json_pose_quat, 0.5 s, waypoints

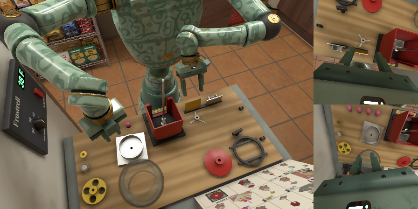R 506 -325 261, 1 1 -100, -35 94 1, 26. L 379 17 160, 46 -2 -89, -1 -100 2, 63. Base. Camera 788 -261 792, -53 15 -84, 34 94 -4
{"right": {"position": [0.506, -0.325, 0.261], "rotation": [0.004, -0.176, 0.984, 0.004], "gripper": 0.026}, "left": {"position": [0.379, 0.017, 0.160], "rotation": [0.011, 0.972, -0.004, 0.236], "gripper": 0.063}, "base": [0.000, 0.000, 0.000]}

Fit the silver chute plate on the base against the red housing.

{"right": {"position": [0.506, -0.326, 0.261]}, "left": {"position": [0.360, 0.136, 0.089], "rotation": [0.002, 0.987, -0.006, 0.159]}}
